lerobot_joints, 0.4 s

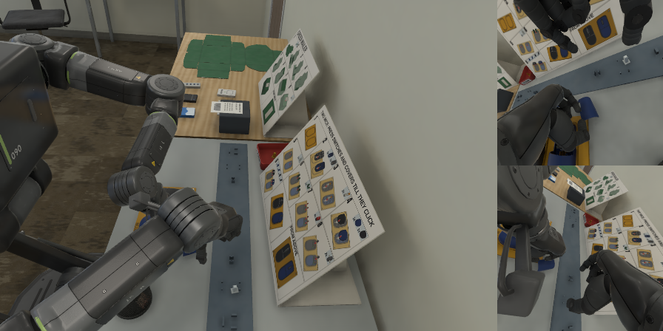R joints 77 51 -66 99 95 -68 -25, 498 -174 933, 0 -1 -100, 37 93 0, 41, tips 15 8 124, 14 85 125, 6 43 74, -10 40 66, -21 39 60. L joints 83 -3 -95 91 50 -102 119, 428 -97 832, -7 -4 -100, -90 -42 8, 7, tips 17 -30 107, 18 -60 108, 6 -44 63, -10 -41 57, -22 -41 51. Torso joints 250. Base. Camera 525 -576 1493, 6 76 -65, 100 -2 7
{"right_j1.pos": 77.3, "right_j2.pos": 51.0, "right_j3.pos": -65.8, "right_j4.pos": 98.6, "right_j5.pos": 95.5, "right_j6.pos": -68.3, "right_j7.pos": -25.0, "right_grip.pos": 43, "right_thumb_x.pos": 14.8, "right_thumb_y.pos": 7.9, "right_thumb_z.pos": 124.2, "right_index_x.pos": 14.5, "right_index_y.pos": 84.6, "right_index_z.pos": 125.1, "right_middle_x.pos": 6.3, "right_middle_y.pos": 43.3, "right_middle_z.pos": 74.0, "right_ring_x.pos": -9.6, "right_ring_y.pos": 40.0, "right_ring_z.pos": 65.7, "right_little_x.pos": -21.0, "right_little_y.pos": 39.1, "right_little_z.pos": 59.8, "left_j1.pos": 82.9, "left_j2.pos": -3.5, "left_j3.pos": -95.0, "left_j4.pos": 91.4, "left_j5.pos": 50.3, "left_j6.pos": -102.3, "left_j7.pos": 118.8, "left_grip.pos": 8, "left_thumb_x.pos": 17.4, "left_thumb_y.pos": -29.7, "left_thumb_z.pos": 106.6, "left_index_x.pos": 18.1, "left_index_y.pos": -59.9, "left_index_z.pos": 107.8, "left_middle_x.pos": 6.5, "left_middle_y.pos": -44.3, "left_middle_z.pos": 63.4, "left_ring_x.pos": -10.2, "left_ring_y.pos": -41.2, "left_ring_z.pos": 56.6, "left_little_x.pos": -21.7, "left_little_y.pos": -41.2, "left_little_z.pos": 51.1, "t1.pos": 250.2, "forward.pos": 0.0, "left.pos": 0.0, "turn_left.pos": 0.0}

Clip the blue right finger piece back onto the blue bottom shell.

{"right_j1.pos": 77.3, "right_j2.pos": 51.0, "right_j3.pos": -65.8, "right_j4.pos": 98.7, "right_j5.pos": 95.5, "right_j6.pos": -68.3, "right_j7.pos": -25.0, "right_grip.pos": 43, "right_thumb_x.pos": 14.8, "right_thumb_y.pos": 8.3, "right_thumb_z.pos": 124.2, "right_index_x.pos": 14.5, "right_index_y.pos": 84.8, "right_index_z.pos": 125.1, "right_middle_x.pos": 6.3, "right_middle_y.pos": 43.3, "right_middle_z.pos": 73.8, "right_ring_x.pos": -9.6, "right_ring_y.pos": 40.0, "right_ring_z.pos": 65.7, "right_little_x.pos": -21.3, "right_little_y.pos": 39.6, "right_little_z.pos": 59.3, "left_j1.pos": 86.0, "left_j2.pos": 4.9, "left_j3.pos": -96.2, "left_j4.pos": 104.2, "left_j5.pos": 48.7, "left_j6.pos": -98.3, "left_j7.pos": 109.5, "left_grip.pos": 0, "left_thumb_x.pos": 17.2, "left_thumb_y.pos": -30.9, "left_thumb_z.pos": 104.6, "left_index_x.pos": 19.1, "left_index_y.pos": -53.9, "left_index_z.pos": 105.8, "left_middle_x.pos": 6.5, "left_middle_y.pos": -44.7, "left_middle_z.pos": 62.9, "left_ring_x.pos": -10.0, "left_ring_y.pos": -43.1, "left_ring_z.pos": 55.8, "left_little_x.pos": -21.3, "left_little_y.pos": -41.3, "left_little_z.pos": 50.9, "t1.pos": 250.2, "forward.pos": -0.1, "left.pos": 0.1, "turn_left.pos": 0.0}
